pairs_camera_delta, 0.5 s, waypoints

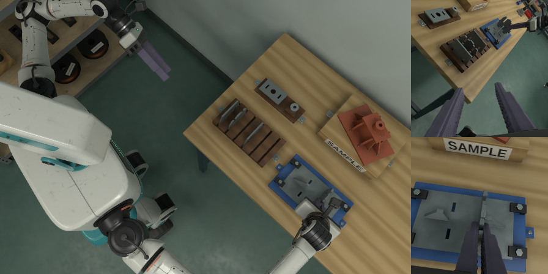R 375 221 1063, 36 -13 93, 72 67 -19, 6. L -128 -206 1023, 61 66 44, 2 54 -84, 53. Base. Camera 1155, 0 -27 -96

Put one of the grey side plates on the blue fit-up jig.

R: position x=+1 y=+3 z=+8 rotation rx=+0.1 ry=+0.2 rz=+0.0 grip=-6 | L: position x=+0 y=+0 z=+0 rotation rx=-0.1 ry=+0.1 rz=+0.0 | base forward=+0 left=+0 turn_left=+0.0
